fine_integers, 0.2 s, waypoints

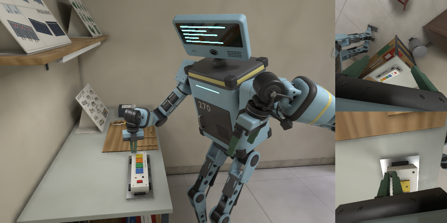R 454 -217 65, 0 0 -100, -95 31 0, 8. L 341 401 363, 5 -25 -97, 98 18 0, 110. Base. Camera 881 819 715, -49 -79 -35, -85 52 2
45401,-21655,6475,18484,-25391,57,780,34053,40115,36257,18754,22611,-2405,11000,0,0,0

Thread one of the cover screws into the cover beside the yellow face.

45505,-21484,6275,25819,-17887,19,1582,34110,40116,36216,18622,22786,-2388,11000,-4,44,2
